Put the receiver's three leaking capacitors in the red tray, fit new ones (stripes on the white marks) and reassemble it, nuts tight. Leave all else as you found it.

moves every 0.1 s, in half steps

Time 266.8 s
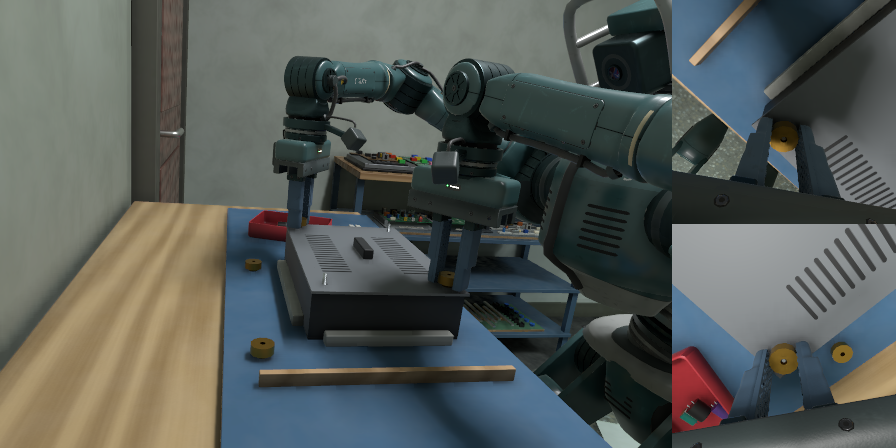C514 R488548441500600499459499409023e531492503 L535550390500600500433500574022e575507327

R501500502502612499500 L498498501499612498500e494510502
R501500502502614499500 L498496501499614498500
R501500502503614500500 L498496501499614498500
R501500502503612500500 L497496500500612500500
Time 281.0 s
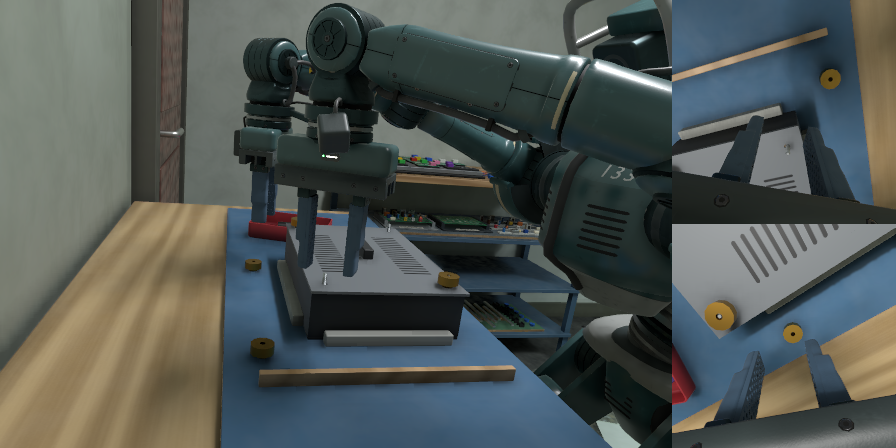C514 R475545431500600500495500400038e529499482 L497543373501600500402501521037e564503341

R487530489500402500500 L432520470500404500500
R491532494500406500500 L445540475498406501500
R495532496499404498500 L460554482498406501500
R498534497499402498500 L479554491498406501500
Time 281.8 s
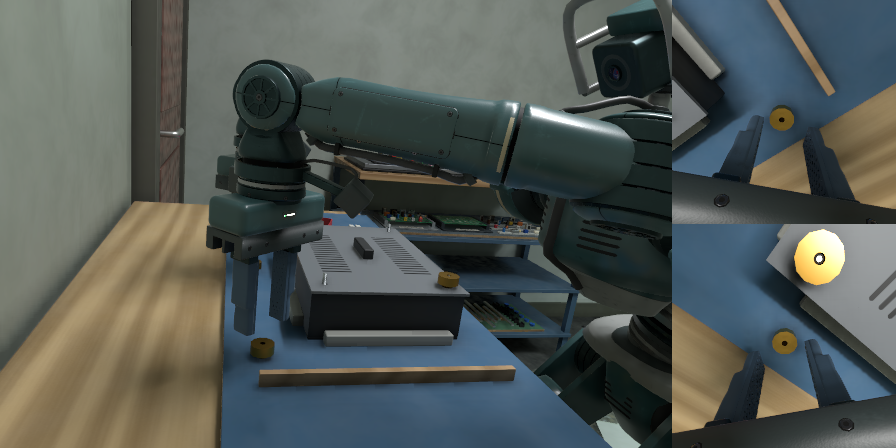C514 R473556429500600500589500455038e526507481 L485557367500600500440500420037e557509347

hold
hold
R503518500 L502518503
R504534502 L501534504
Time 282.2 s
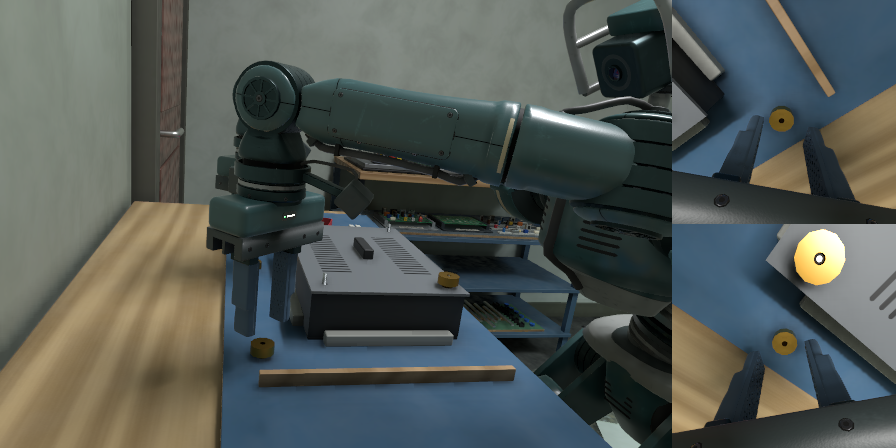C514 R473557429500600500589500455038e526507482 L485558367500600500440500420037e557510347

R501536502 L500538503
R500528500e498504501 L500528500
R501516502 L502516499
hold
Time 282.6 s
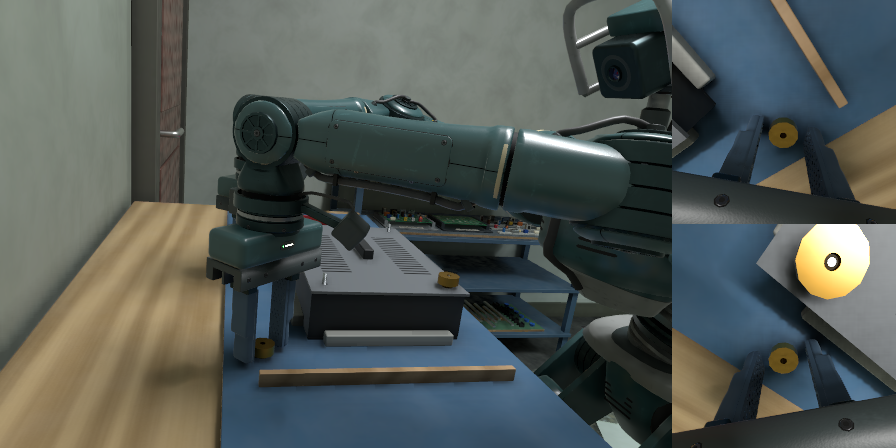C514 R473563429500600500589500455038e526509483 L485564367500600500440500420037e557513346

hold
hold
R500500500500500500462 L498500501500500500463
hold
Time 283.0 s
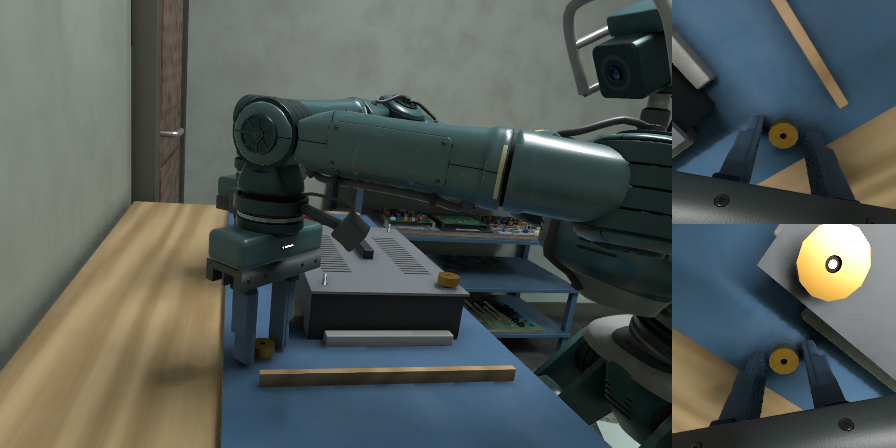C514 R473563430500600500589500455029e526509483 L485564367500600500440500420033e557513346

hold
hold
hold
hold
R500496500500498500500 L500498500
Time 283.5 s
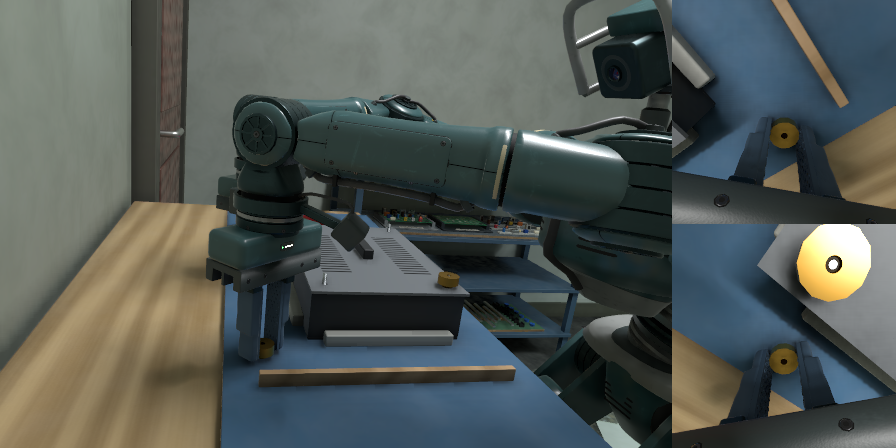C514 R473563430500600500589500455023e526509483 L485564367500600500440500420024e557513346

R499480498500488500500 L500486500500494500500
R499460498500472500500 L500470500500482500500
R500442500500444500500 L502462499500454500500e500476507
R504430502500418500500 L500458500500428500500e504470509
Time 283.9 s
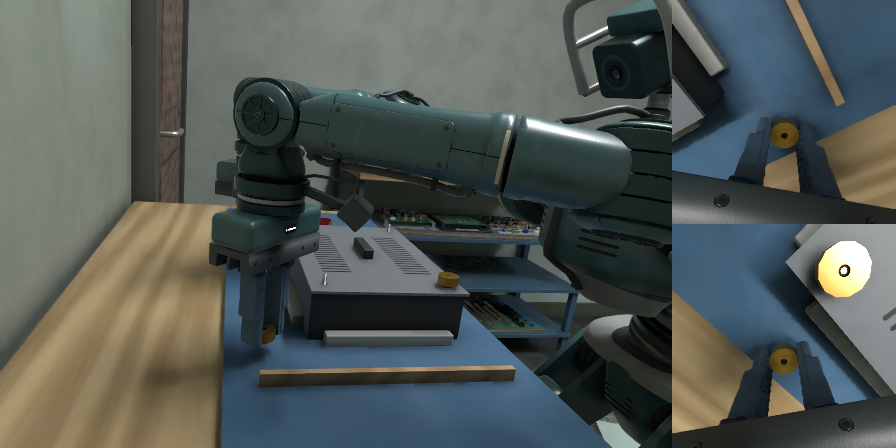C514 R473556430500600500597500476023e527506482 L485559367500600500454500411024e557510347

R511424505502406499500 L500458500500416500500
R520430508502404499500 L501460502500416500500
R534438510499404498500 L502460503500414500500
R547450518499404498500 L503458505500414500500
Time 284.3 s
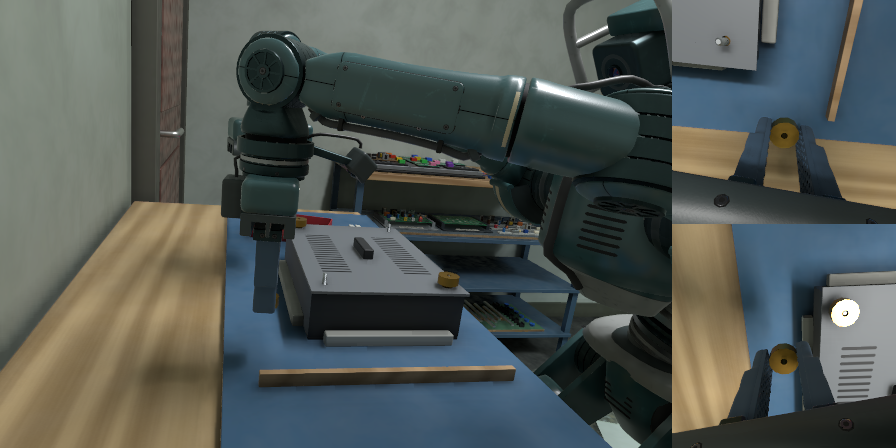C514 R478541431500600500589500546023e528499485 L485550367500600500516500401024e558504349

R558466523499404498500 L506460505499414498500
R566482524500404497500 L507462507499414498500
R570494526500404497500 L511464512500414500500
R572498525499406498500 L516466516498414501500
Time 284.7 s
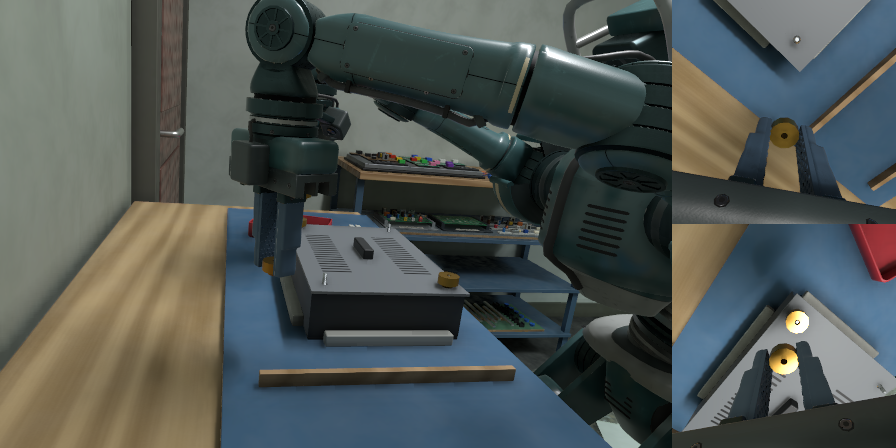C514 R491536436500600500536500593023e529496499 L487542369500600500572500431024e559500351

R572500525499404498500e507496559 L521472519499414498500
R572502525500404497500e507500551 L525478524500414500500
R572502525500404497500 L527488528500414500500
R572500525499404498500 L528496529500412500500
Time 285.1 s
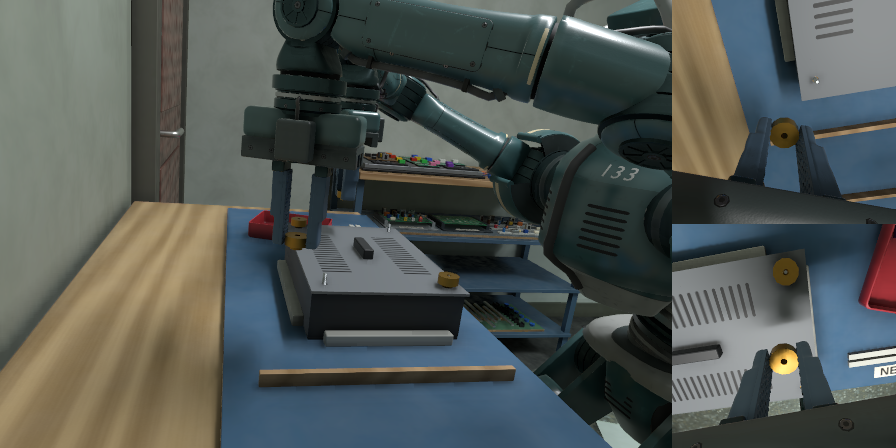C514 R507536442500600500465500594023e530497512 L492537374500600500599500488024e562495350

R569500525499406498500 L528500529500414500500
R566500524502406499500 L528500529502414499500e515476497
R558500520502404499500 L526500526502412499500
R545500515500410497500e503508518 L522498524499418498500
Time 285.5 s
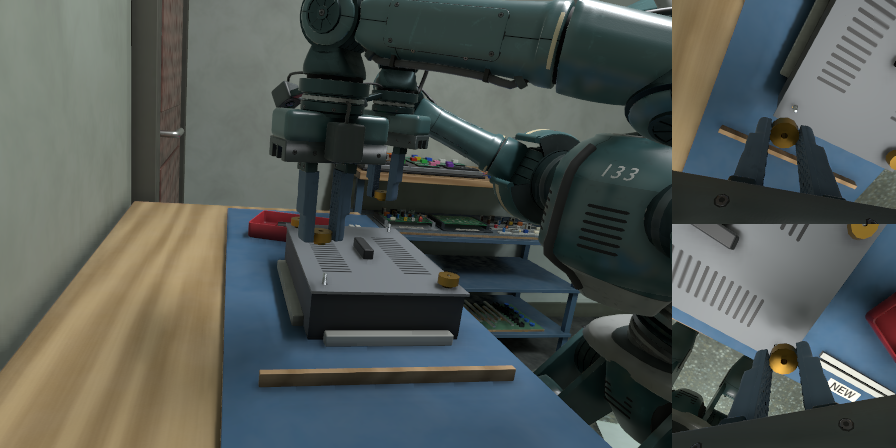C514 R521536447499600500412499547023e531500519 L497537381500600500586500551024e565490348

R523500508500444497500e503504510 L512500514499450498500
R507498503 L505500504500482500500
R500500500500498500500
hold
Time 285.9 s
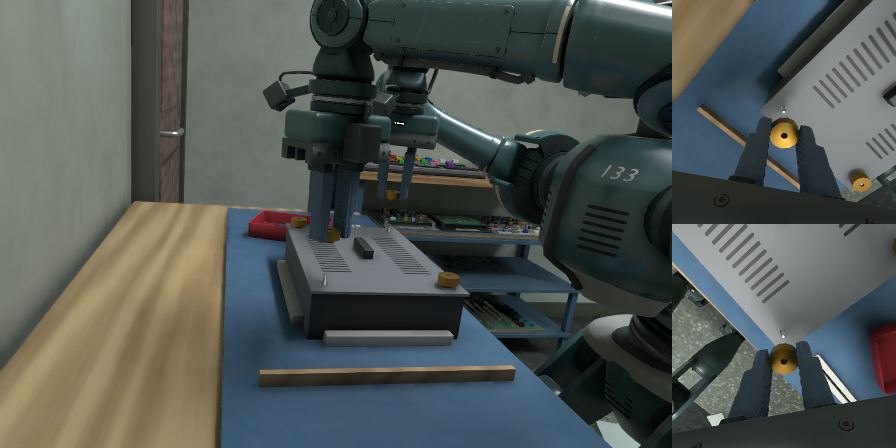C514 R524536448500600500403500524023e531501520 L499537382500600500572500569024e566489349

R500504500 L498502501500500500500
R500518500500498500500 L498518501500492500500
R501532502500494500500 L500532500500484500500
R501538502500492500500 L499540498500482500500
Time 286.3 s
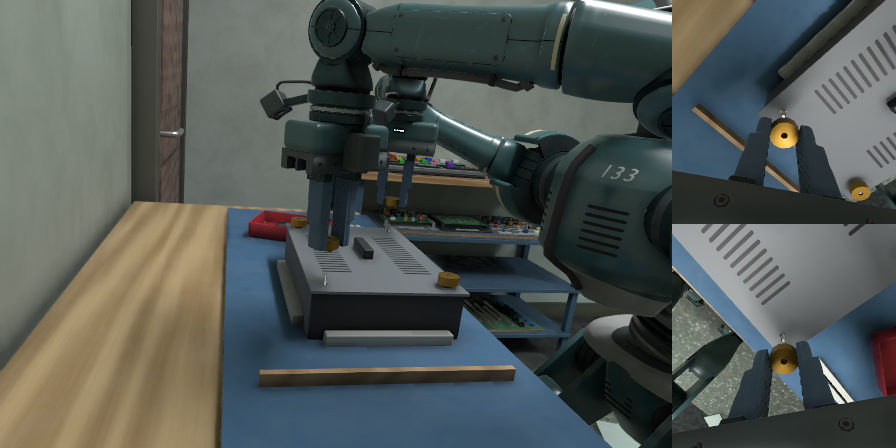C514 R524539448500600500403500522023e531502521 L499540382500600500568500573024e566490348

R503536500500492500500 L499538498500484500500
R500528500 L500530500500490500500
R500522500 L500520500
R500516500 L500516500e500498500
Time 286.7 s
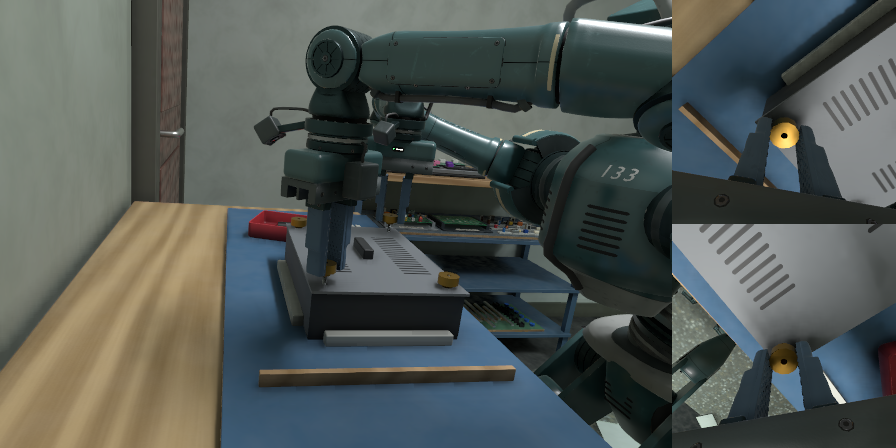C514 R524546448500600500402500519023e530506522 L499547382500600500562500578024e565492347

R500516500 L500516500e501496502
R500510500 L498508501
hold
hold
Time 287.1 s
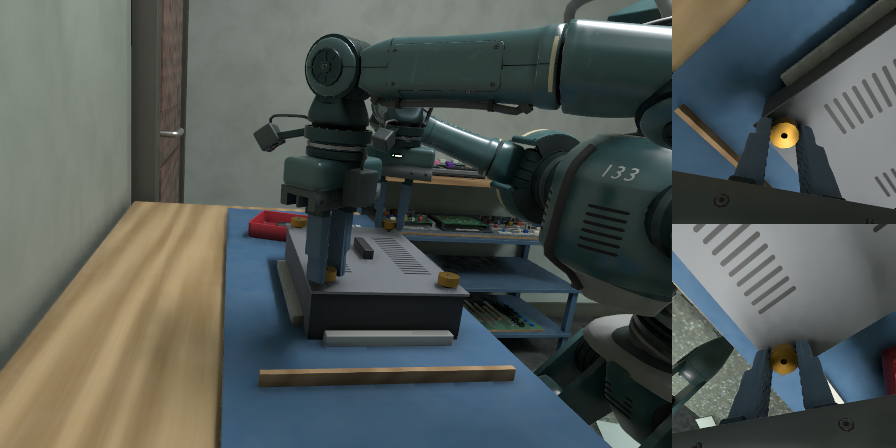C514 R524548448500600500402500519023e529507522 L499548382500600500562500578024e565491347

R501502502500546500500 L498508501500548500500
R501502502500594500500e508480504 L498506501501596502500
R501502502502612499500 L498506501501614502500
R501502502502614499500 L498506501501614502500
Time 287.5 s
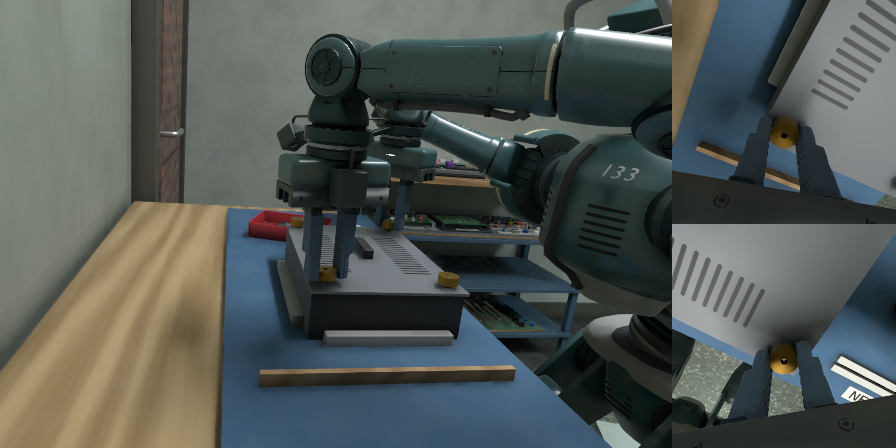C514 R524548448500600500425500567023e530504522 L499548382500600500594500535024e565494346

R501502502502616499500e508478501 L498506501501616502500
R501502502502614499500 L498506501501616502500
R501502502502616499500 L498506501501618502500
R501502502502614499500e510476500 L498506501503616500500
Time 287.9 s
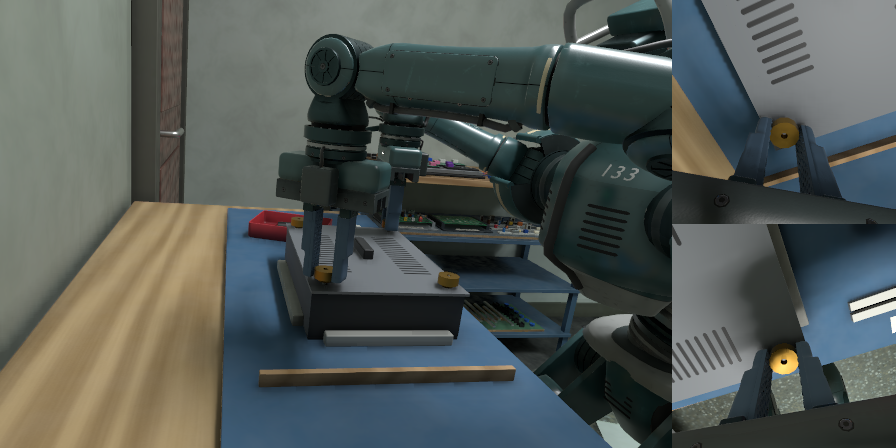C514 R524548448500600500502500600023e532500523 L499548382500600499587499451024e563498344

R501502502502614499500 L500506500503616500500
R501502502502616499500 L500506500503616500500e498512494
R501502502502614499500 L500506500503616500500
R501502502502616499500e513472498 L500506500503618500500
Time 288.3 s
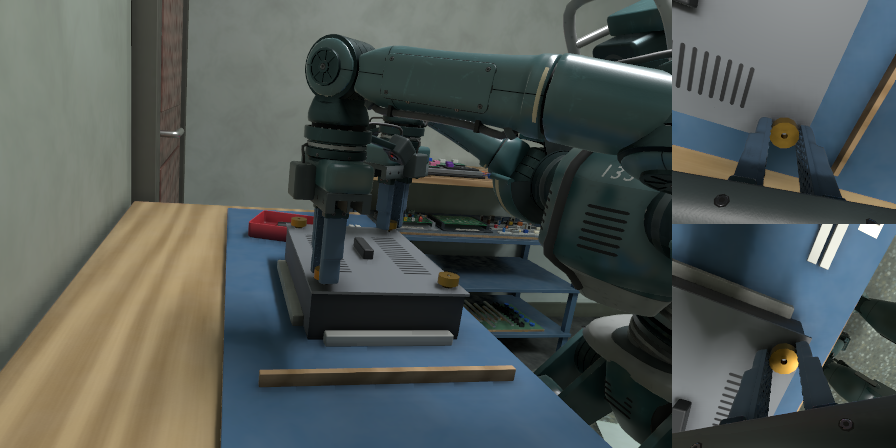C514 R524548448500600500576501564023e534495522 L499548382500600499520499402024e563500344

R501502502502614499500 L500504500502614499500
R500502503502614499500 L500504500502614499500
R500502503502614499500e517472496 L502504499502616499500
R500502503502616499500 L500504497502618499500
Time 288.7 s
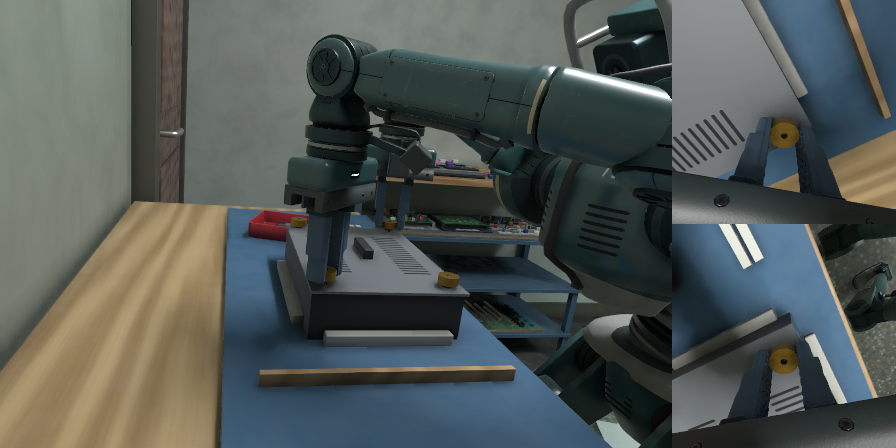C514 R524548448500600499599500485023e538489522 L499548383499600499439499420023e562503343

R500502503502614499500 L500504497502616499500
R500502503502614499500e517468493 L500504497502616499500e498508497
R500502503502614499500 L500504497500614497500
R500502503502614499500 L498504497499614498500
